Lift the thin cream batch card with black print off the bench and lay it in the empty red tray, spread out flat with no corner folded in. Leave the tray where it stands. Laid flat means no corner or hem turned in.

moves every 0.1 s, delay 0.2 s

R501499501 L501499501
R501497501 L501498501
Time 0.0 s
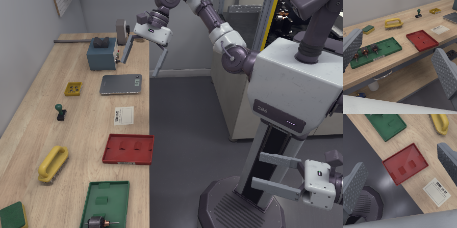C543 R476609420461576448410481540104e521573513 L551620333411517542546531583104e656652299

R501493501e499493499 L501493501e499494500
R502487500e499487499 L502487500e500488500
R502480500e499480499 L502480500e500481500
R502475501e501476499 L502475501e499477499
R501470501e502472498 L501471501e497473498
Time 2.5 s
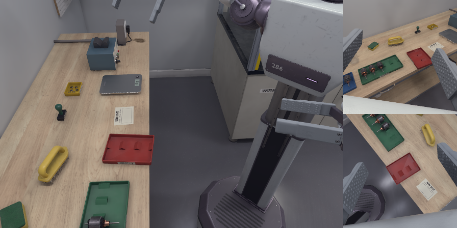C543 R476565420461576448410481540104e521528513 L551576333411517542546531583104e657607299

hold
R497501503499503499500
R491504506498506498500
R481510510497511496500
R473514514495514495500 L501499500
R468517517494517494500
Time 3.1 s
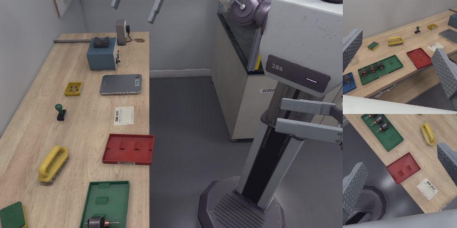C543 R474565420460576449412482543104e520529513 L551576333411517542546531583104e656607299

R467519519494519493500e495508502
R467522520494520493500e497507502
R469525521494520494500
R471526521494520494500
R470527522494520493500
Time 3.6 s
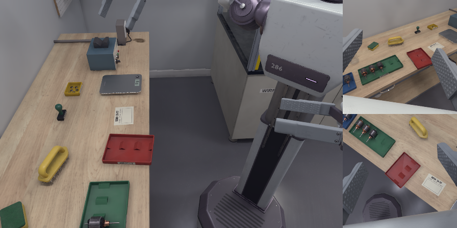C543 R459574428455576454426496567104e517535514 L551576333411517542546531583104e656607299

R471530522494520493500
R474534522494519493500
R476536523494519494500
R478536523494520494500 L502499501
R481536523494520493500
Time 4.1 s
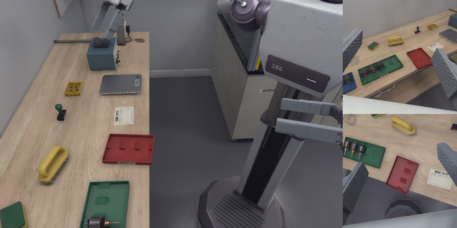C543 R445589438450577461451512586104e512545516 L551576333411517542546531583104e656607299

R484538522494520493500
R486540522495519493500
R487541521495519494500
R489540521494519494500
R492541520494520493500
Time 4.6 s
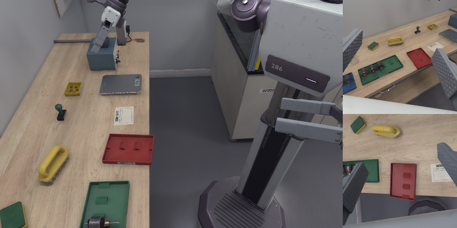C543 R435607449448580470483525595104e511552517 L551576333411517542546531583104e656607299

R495542520494520493500
R498543519494519493500
R500543519494519493500
R502542518494519493500
R504541516494519494500
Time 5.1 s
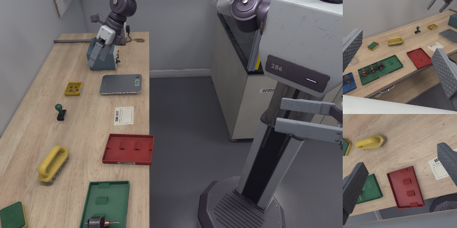C543 R430628458449583478517534592104e509556517 L551576333411517542546531583104e656607298

R506540515494520494500
R508540514494519493500
R509540514494519493500
R511539513494519493500
R513537510494519493500
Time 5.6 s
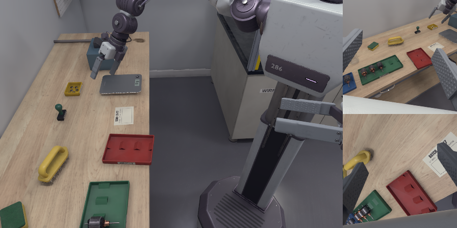C543 R432648466453587485549540578104e506560515 L551576333411517542546531583104e656607299

R515536510494519493500
R516536510494519493500
R517534508494519493500
R518533506494519493500
R518531505495519493500
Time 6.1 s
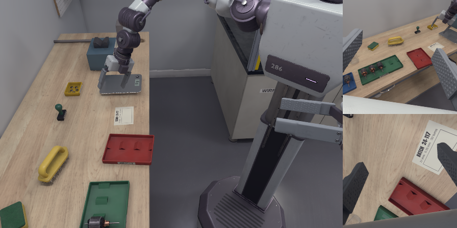C543 R437667471460591490575539554104e503565513 L551576333411517542546531583104e656607299

R517528504495517494500
R514521503496513495500
R510514503497509497500
R505505501
hold
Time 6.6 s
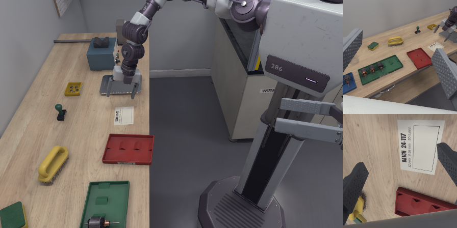C543 R444681473466594492590534528104e500570511 L551576333411517542546531583104e657607299

hold
R502499500
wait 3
R503498500
hold
hold
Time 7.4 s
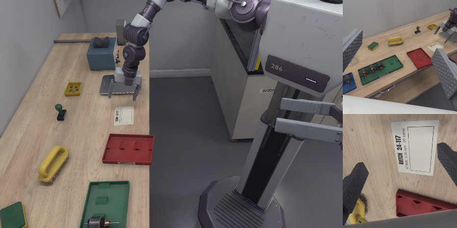C543 R446684474468594492592533522104e500571510 L551576333411517542546531583104e656607299

hold
R499501499500500499496
R497504497500500499485
R493509493
R489513490500500500480
R486516488
